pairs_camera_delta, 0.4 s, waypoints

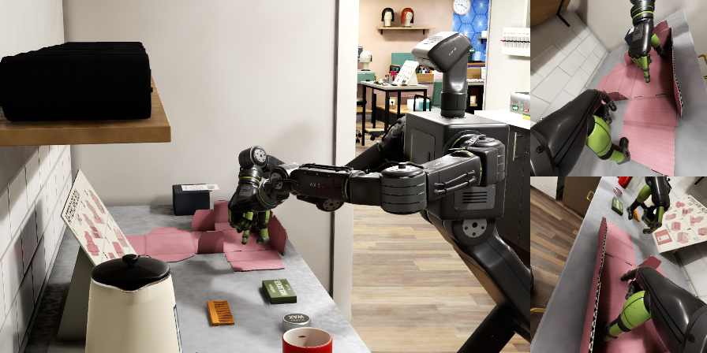R -45 161 2022, -3 98 20, -19 19 -96, 72, tips 15 -13 123, 15 105 124, 7 44 74, -10 40 66, -21 39 59. L -40 151 1794, -14 94 33, 70 32 -64, 36, tips 15 -11 112, 15 -82 112, 6 -43 74, -10 -40 66, -22 -39 59. Base. Camera 576, 0 -98 -20

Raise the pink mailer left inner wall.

R: position x=+2 y=+15 z=+3 rotation rx=+0.2 ry=-0.3 rz=-1.0 grip=-15 thumb thumb_x=-1 thumb_y=+21 thumb_z=+4 index index_x=+2 index_y=-14 index_z=+3 middle middle_x=+0 middle_y=+0 middle_z=+0 ring ring_x=+0 ring_y=+0 ring_z=+0 little little_x=+0 little_y=+0 little_z=+0 | L: position x=+27 y=+57 z=-24 rotation rx=+0.0 ry=+0.0 rz=-0.5 grip=-1 thumb thumb_x=+0 thumb_y=+0 thumb_z=+0 index index_x=+0 index_y=+0 index_z=+1 middle middle_x=+0 middle_y=+0 middle_z=+1 ring ring_x=+0 ring_y=+0 ring_z=+1 little little_x=+0 little_y=+0 little_z=+1 | base forward=+0 left=+0 turn_left=+0.0
